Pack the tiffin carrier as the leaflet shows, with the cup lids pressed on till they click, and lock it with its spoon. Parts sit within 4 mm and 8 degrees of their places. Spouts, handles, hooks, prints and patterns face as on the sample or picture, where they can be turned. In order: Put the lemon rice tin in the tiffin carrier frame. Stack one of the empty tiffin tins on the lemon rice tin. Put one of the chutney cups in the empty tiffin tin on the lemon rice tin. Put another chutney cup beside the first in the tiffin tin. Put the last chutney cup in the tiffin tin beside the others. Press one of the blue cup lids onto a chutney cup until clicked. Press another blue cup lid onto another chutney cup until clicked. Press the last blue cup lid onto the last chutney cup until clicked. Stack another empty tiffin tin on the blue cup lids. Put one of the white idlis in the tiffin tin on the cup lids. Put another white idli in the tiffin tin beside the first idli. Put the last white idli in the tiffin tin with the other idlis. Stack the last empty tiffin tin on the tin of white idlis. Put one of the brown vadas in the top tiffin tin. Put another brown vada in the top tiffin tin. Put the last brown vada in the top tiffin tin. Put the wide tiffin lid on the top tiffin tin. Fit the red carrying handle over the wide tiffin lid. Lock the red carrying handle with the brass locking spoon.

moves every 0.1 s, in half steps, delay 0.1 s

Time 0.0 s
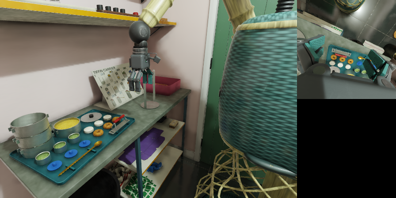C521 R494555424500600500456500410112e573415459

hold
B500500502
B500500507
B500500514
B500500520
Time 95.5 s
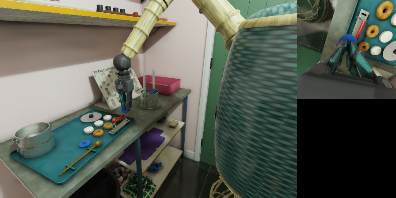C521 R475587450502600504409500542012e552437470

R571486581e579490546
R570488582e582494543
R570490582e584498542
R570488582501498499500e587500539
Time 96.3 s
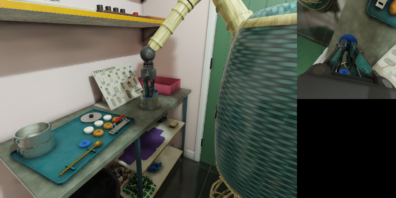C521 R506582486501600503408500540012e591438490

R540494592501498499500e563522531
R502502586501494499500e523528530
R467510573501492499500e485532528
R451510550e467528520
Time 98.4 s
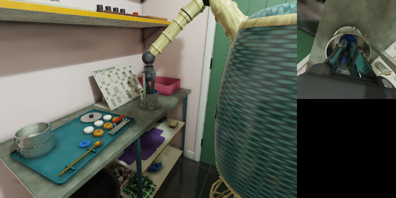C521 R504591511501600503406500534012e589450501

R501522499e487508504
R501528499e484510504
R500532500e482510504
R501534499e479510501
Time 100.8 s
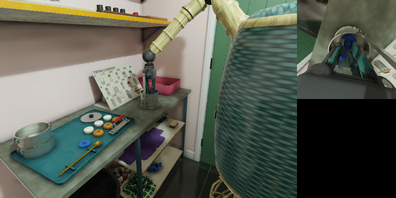C521 R505586510502600504406500535044e593448500

R538482470500504500500e536478485
R546490453499506501500
R526494434
R492498419497500500500e474478478
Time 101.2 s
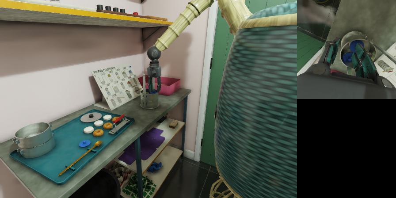C521 R513583498500600503407499537045e598442495

R464504413497496500500e448488480
R448508414497494500500e431490480
R441506418497494500500e423494477
R436506418497494500500e421498475
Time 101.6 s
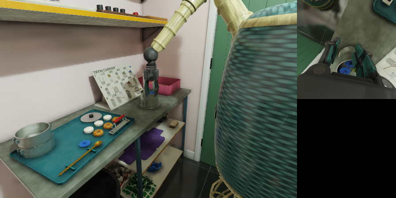C521 R503584482501600502406500534045e584439490

R431508419497494500500e421502475
R430508420499494501500e421506475
R428508422497492503500
R427508423496492501500
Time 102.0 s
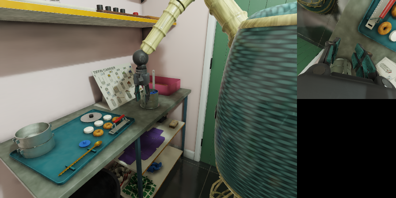C521 R489586464501600501404500529045e566439483

R426508425496494501500e423514471
R424510426497494503500e424518473
R425512427499494501500e426520471
R425510427499492501500e427522467
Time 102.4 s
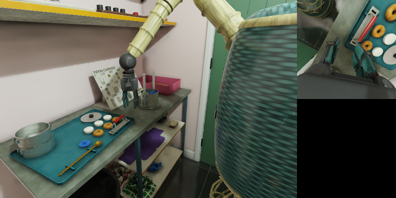C521 R473588447501600500403501525045e549442475

R424510426497492503500e429524466
R424512426497494503500e430526464
R424514429497494503500e430530464
R425516430499492501500e433532464
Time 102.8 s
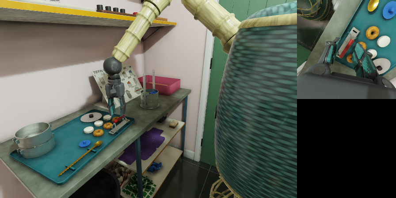C521 R456591431500600498402500519045e533448466

R425518430499492501500e433536462
R425522430499492501500e435538460
R425526430497492503500e435544460
R425530433497492503500e435548460
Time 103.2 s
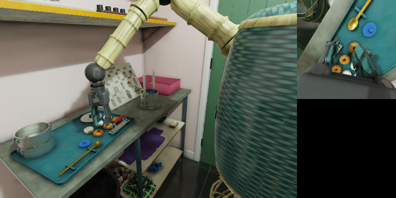C521 R440596415500600497401501513045e518457457

R427534437499492501500e437552460
R431536442499492501500e442554462
R446532455499492501500
R464522471
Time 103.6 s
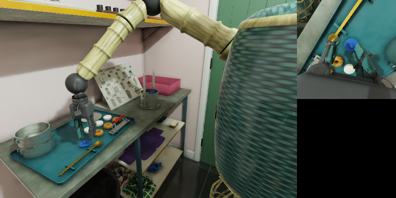C521 R426604402501600496400501507045e506468449

R483510485
hold
R500500500
hold
hold
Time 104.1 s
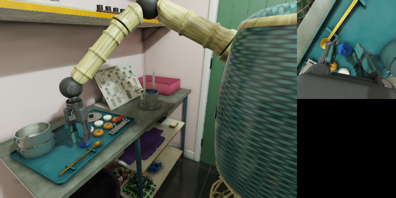C521 R424605400500600496400500507045e504470447

hold
hold
R501500501
hold
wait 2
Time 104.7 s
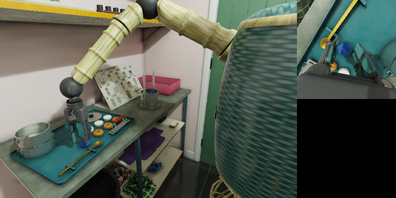C521 R424605401500600496400500507045e504470447

R500514500500498500500
R499528501
R499532501
R500528500e490520504
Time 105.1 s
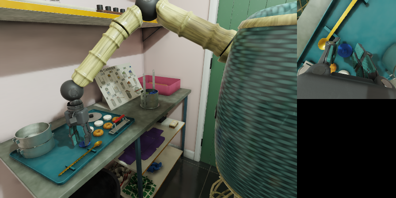C521 R424610401500600496400500506045e502472446

R501516499e494514506
Re499504501
hold
R500500500500500500463
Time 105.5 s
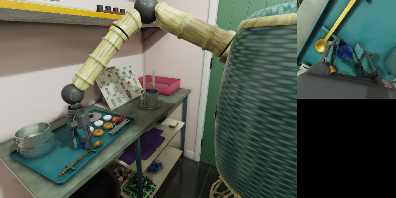C521 R424612401500600496400500506045e502474447

hold
hold
hold
hold
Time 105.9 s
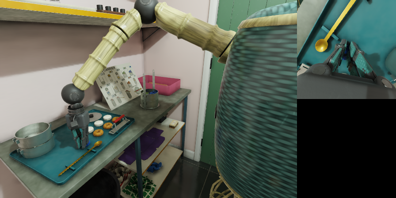C521 R424612401500600496400500506012e502474447

hold
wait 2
R500482500
R504462507
R518452533500494500500
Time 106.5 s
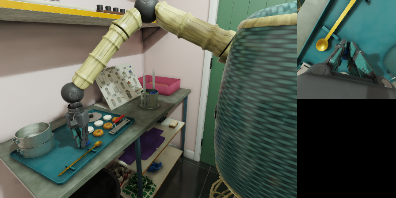C521 R424608402500600496400500506012e503471448

R531452559500490500500e547468555
R540458580500488500500e556474571
R546468589499486499500e559480574
R547474590499484499500e560484572
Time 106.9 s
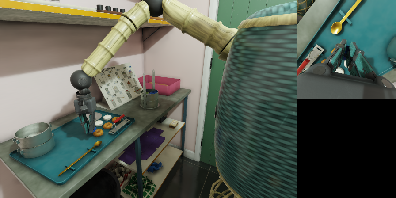C521 R432599418500600496400500497012e515465462

R546474592501484499500e563486570
R547474593501484499500e565490568
R547474593501484499500e568490565
R546472592500486500500e571492563
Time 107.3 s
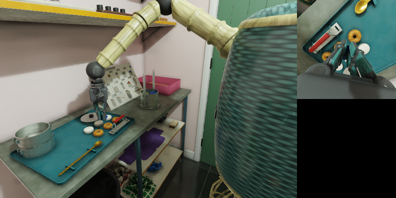C521 R442593439501600496401500484012e530462478

R547474590500486500500e572496561
R547474590501484499500e574498557
R549474592501484499500e572500553
R546474592501484499500e574502551
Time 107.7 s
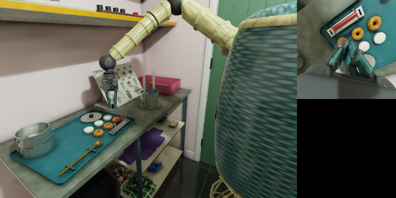C521 R453588459501600496404500472012e546462491

R544472590501486499500e575502547
R547474590501486499500e575506544
R549474592500484500500e575508542
R549472592500484500500e575508539
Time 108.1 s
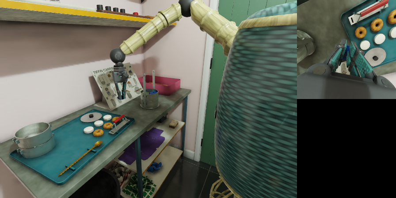C521 R463582480501600496408500461012e564463502

R551474589501486499500e575512536
R553474588501486499500e574512532
R556478585501486499500e574514529
R563486581501486499500e577518529
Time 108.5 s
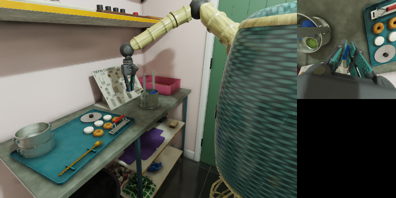C521 R474576500502600496413500451012e581466510

R572502573501486499500e579522527
R578520559500488500500e579526525
R581534545501492499500e573528522
R563532528501496499500e558524517
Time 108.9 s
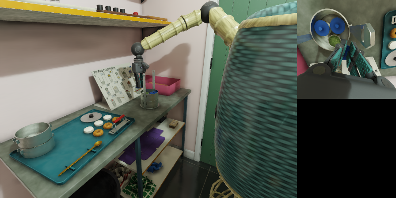C521 R491580514502600496418500443012e599472517

R542524512
R520514503501498499500
hold
hold
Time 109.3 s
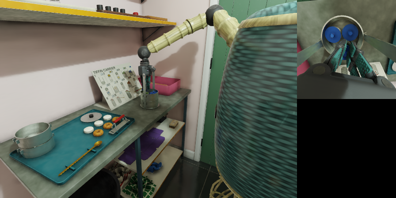C521 R497584516503600497418500442012e604475518

R500498500
R500502500
R501516499
R501532499
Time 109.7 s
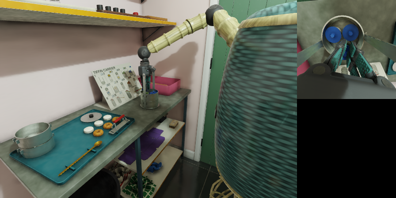C521 R497585516503600496418500442012e603475518

R500534500
R499528499
R500524497e494514506
R499522499
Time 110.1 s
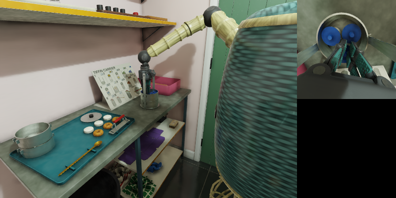C521 R497592516503600497418501442012e601477519

R501526499499502501500
R501532499
R501532499
hold
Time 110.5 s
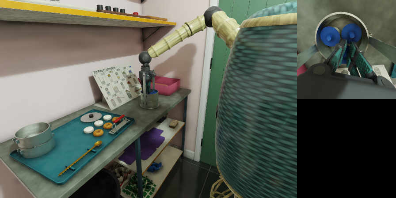C521 R497592516501600498418500443012e601477519

R500524500
R500516500
R500508500
R501500499
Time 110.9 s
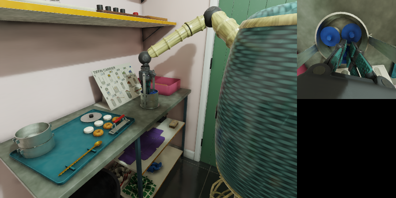C521 R497592516502600497418500443012e602477519

hold
R500500497
R501500499
hold
hold
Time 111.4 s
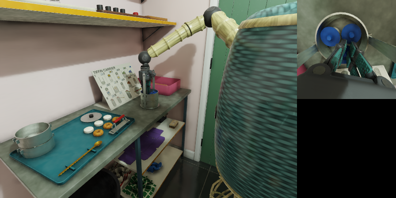C521 R497592516502600496418500443012e602477519

R503498500
R503498500499500499510
R500498500500500500507
R499498499
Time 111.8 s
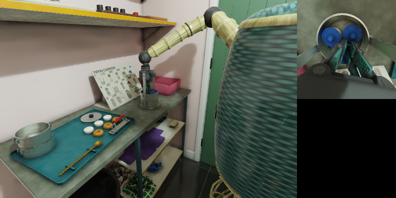C521 R498592516502600496418500443016e602477519

hold
R499496499
R499480499e506500500
R500466497500498500511e511494497
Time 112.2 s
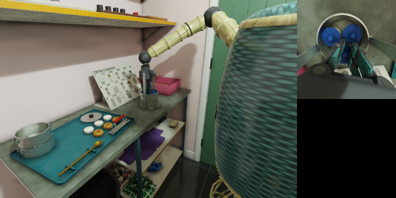C521 R498591516502600496418500443019e603477519

R510468490500494500500e520492498
R525476482501488499500e530496499
R546484467501474499500e554504501
R566490448500460500500e571514502
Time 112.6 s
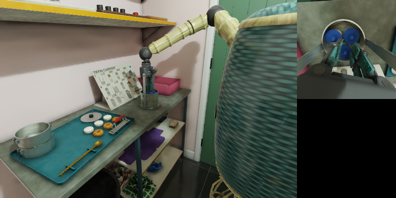C521 R502585514503600497423500437030e611476519

R565492435500452500500e568514502
R549492423500450500500e544508500
R509494414500450500500e494490497
R473496407500454500500e446474493
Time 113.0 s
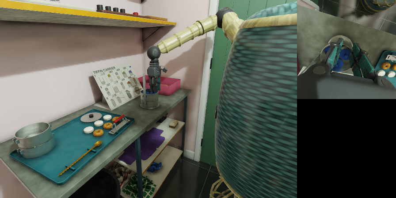C521 R514583499503600498450500413030e619477519

R447498410500460497500e411464488
R434498416499466499500e399466483
R426496425499470501500e396470480
R423496427499470501500e394476479
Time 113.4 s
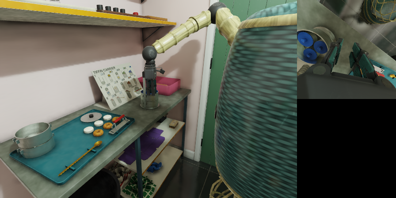C521 R502582480504600500477501403030e598469515

R417498427499470501500e393480475
R414498427499472501500e395486470
R414496430500472503500e399492469
R415498431500472503500e402496469
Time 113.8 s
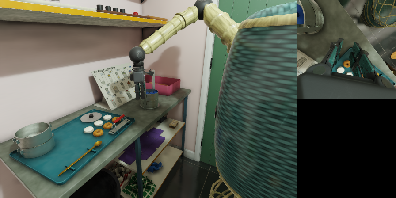C521 R485582464504600501500501400030e575465508

R414498433499474501500e405502466
R411498435499474501500e408506464
R410498437498472504500e412508462
R410498437498472504500e413512461
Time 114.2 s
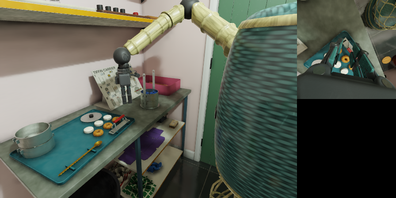C521 R466581450503600501520501402030e554466499

R410498437499474501500e413516458
R410498437499474501500e416518455
R410498437500474503500e421520454
R411496435500474503500e422524453
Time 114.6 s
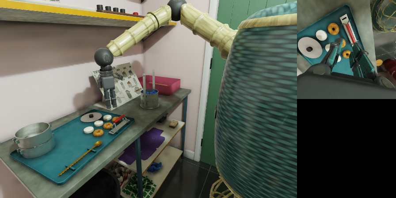C521 R445581434502600501543500410030e536470489

R412496437499474501500e423526451
R411498438499472501500e426528449
R411500438500472503500e429530446
R411500435500474503500e429534443
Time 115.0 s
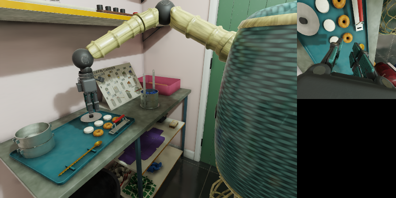C521 R428580422502600501559500419030e519476477

R412502437500474503500e431536439
R411508438500474503500e434540436
R411512438499474501500e434546433
R411514438499474501500e435550429
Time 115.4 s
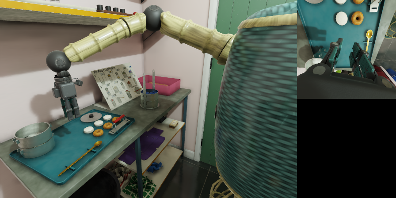C521 R409581408501600501574500433030e504485462

R414518438500474503500e440552425
R419518441500476503500e445552425
R435514454500480503500e458544438
R454510469500486503500
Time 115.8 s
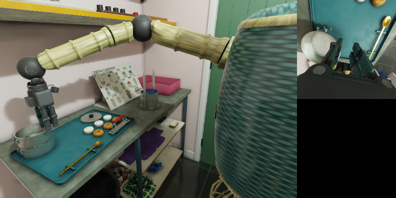C521 R391584394501600501585499448030e492497446

R478506485
hold
hold
R500498500
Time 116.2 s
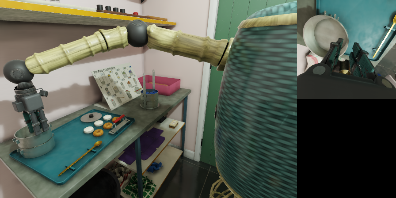C521 R387586391500600501588500452030e491498443

hold
hold
R500516503500496500500
R498534504500494500500
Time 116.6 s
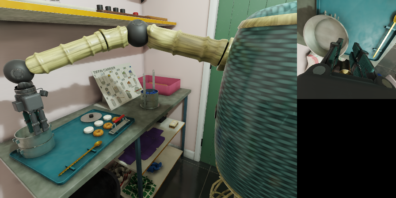C521 R387586391500600501588500452030e491499443

R500540503
R500534500
R501520499
hold
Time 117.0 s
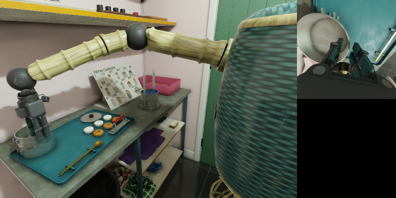C521 R386594392500600501589500454030e490502443

hold
R500500500500500500470
hold
hold
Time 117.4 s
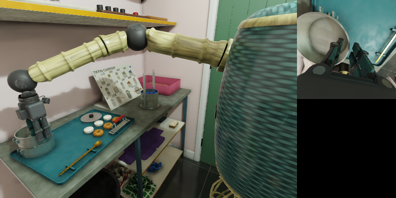C521 R386594392500600501589500454016e490503443

hold
hold
hold
R501482501
R506466506e510486513
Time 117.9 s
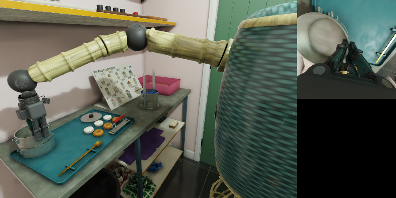C521 R387594392500600501589500454007e490502443

R523458527
R543458551500500503500
R555462569
R563472578501502501500e556460582
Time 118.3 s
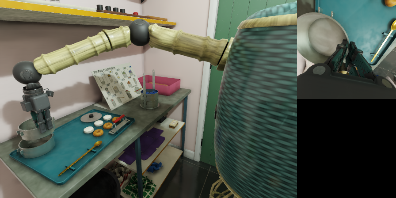C521 R393585400499600501589501454007e497493455

R566478581e561468585
R566478581500502500500e563466578
R569480581501502501500e566466572
R569478581e569468570
